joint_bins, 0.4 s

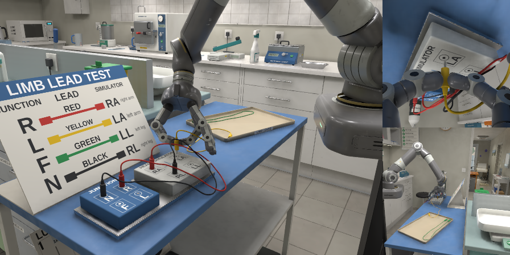R joints -31 42 -46 115 43 82 99, 523 85 80, -6 52 -85, -100 -4 4, 5, tips 0 -16 158, 30 93 177, 0 12 161, -30 93 177. Torso joints 790. Base. Camera 298 857 409, 22 -92 -33, -97 -24 1

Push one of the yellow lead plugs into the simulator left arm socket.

140 133 136 126 130 137 115 0 128 128 128 128 128 128 128 128 128 128 128 128 128 128 128 128
